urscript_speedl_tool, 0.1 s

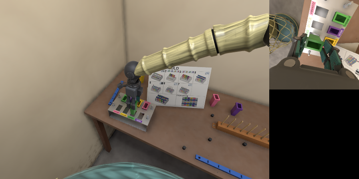R -7 587 481, -1 100 0, 41 0 91, 54. Base. Camera 778, 0 71 71, 100 0 0

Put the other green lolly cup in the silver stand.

speedl(in_tool([0.006, -0.002, 0.115, 0.00, 0.00, 0.00]), a=5)
rq_move(153)
set_base([0.000, 0.000, 0.00])
